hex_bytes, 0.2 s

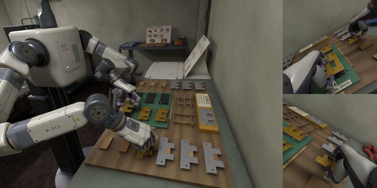R -23 411 421, 4 97 24, 99 0 -17, 13, tips 18 27 107, 18 67 108, 6 44 74, -10 40 66, -22 39 59. L -84 390 642, 4 97 -26, -95 12 28, 27, tips 16 -18 107, 16 -76 108, 6 -45 64, -10 -43 56, -22 -41 51. Base. Camera 1296, -3 45 89, 100 6 0

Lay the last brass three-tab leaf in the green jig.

800800800800800800DDD80080080080080080080080080080080080080080080080E812837800800800E0B800800800800800800800800800800800800800800800800800800
